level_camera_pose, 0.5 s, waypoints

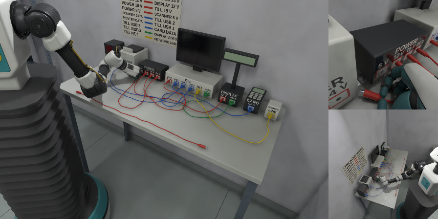R -169 697 1311, 2 89 46, 100 0 -3, 0, tips 18 37 106, 22 53 109, 7 45 63, -10 42 56, -22 42 51. Base. Camera 695, 2 59 81, 100 -3 0
R458674578502589546600500497000t500500500i500500500m500500500r500500500l500500500 B500500500

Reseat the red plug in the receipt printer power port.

R451674569502589547600500497000t500507497i499493496m500500501r500502500
